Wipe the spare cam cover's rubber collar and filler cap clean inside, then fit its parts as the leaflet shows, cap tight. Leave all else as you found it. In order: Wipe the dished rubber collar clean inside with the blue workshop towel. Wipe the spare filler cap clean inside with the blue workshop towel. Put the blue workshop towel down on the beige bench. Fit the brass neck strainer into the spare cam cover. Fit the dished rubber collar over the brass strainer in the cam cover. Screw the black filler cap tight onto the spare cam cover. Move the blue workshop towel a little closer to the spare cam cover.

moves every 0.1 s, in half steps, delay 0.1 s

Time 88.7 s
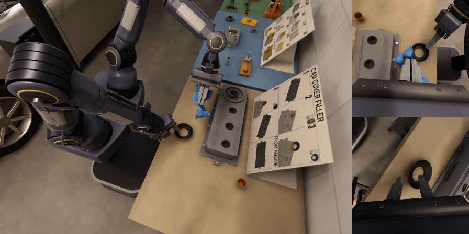C556 R496676351545585528577448536036e436558314 L525643365480584449408500538002e476561432

R517474613532534523518 L554504555500518500500
R527480611532534523500 L530522532500510500500
R537484610535536525506 L509532512500504500500
R549488603535536525500 L498524500
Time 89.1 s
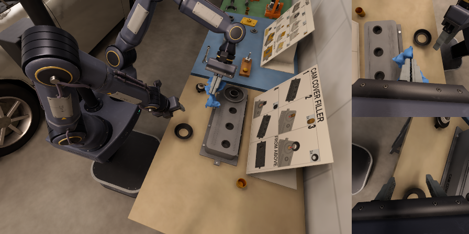C556 R500670375538585537591458504068e439558325 L536643376473584452413500549002e484566432

R561492599535536525500
R569496590535534525500
R574500587534534523500
R577506580532534521500
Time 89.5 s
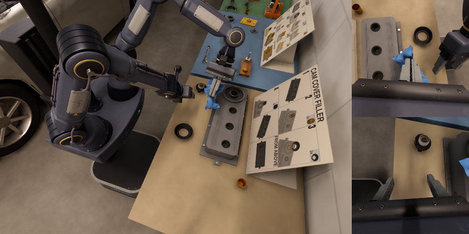C556 R512668396533581548594479472074e450564335 L536646376473584452413500550002e485567432

R571510574529530518500
R553520557519520512500
R532524538509510504500
R514516517
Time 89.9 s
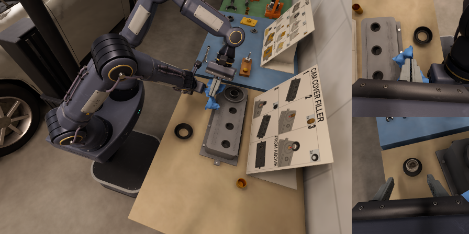C556 R526671412533576556587499451074e461573343 L536646376473584452413500550002e485567432

R503504503502500500500
hold
hold
hold
